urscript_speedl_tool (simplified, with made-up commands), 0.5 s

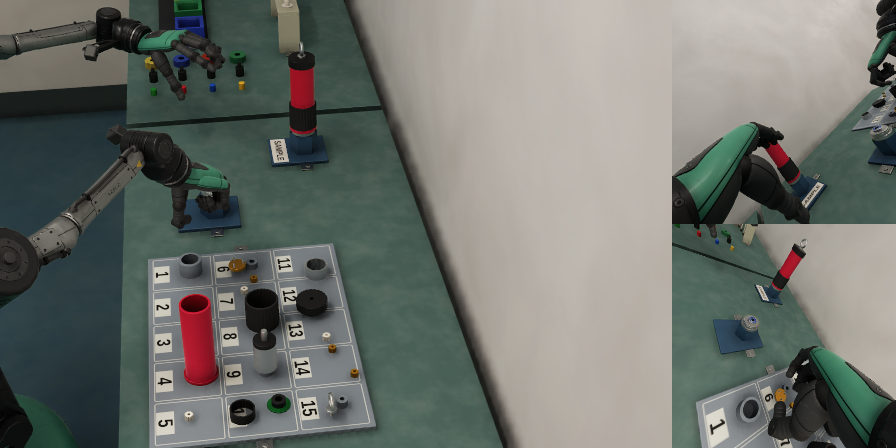R -234 1078 1551, -1 100 1, 67 0 74, 23, tips 17 20 106, 16 73 108, 7 44 74, -10 40 66, -21 40 59. L -278 1030 1956, 64 70 -32, -63 71 31, 96, tips 15 12 123, 21 -106 124, 4 -106 125, -12 -107 122, -28 -104 102. Base. Camera 1184, 0 58 82, 100 0 0

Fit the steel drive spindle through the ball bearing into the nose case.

right: speedl(in_tool([-0.157, -0.169, -0.009, 0.01, 0.00, 0.41]), a=5)
right: rq_move(194)
right: set_thumb([0.000, 0.000, 0.000])
right: set_index([0.000, 0.000, 0.000])
right: set_middle([0.000, 0.000, 0.000])
right: set_ring([0.000, 0.000, 0.000])
right: set_little([0.000, 0.000, 0.000])
left: speedl(in_tool([0.000, 0.000, 0.000, 0.00, 0.00, 0.00]), a=5)
left: rq_move(0)
left: set_thumb([0.000, 0.000, 0.000])
left: set_index([0.000, 0.000, 0.000])
left: set_middle([0.000, 0.000, 0.000])
left: set_ring([0.000, 0.000, 0.000])
left: set_little([0.000, 0.000, 0.000])
set_base([0.000, 0.000, 0.000])
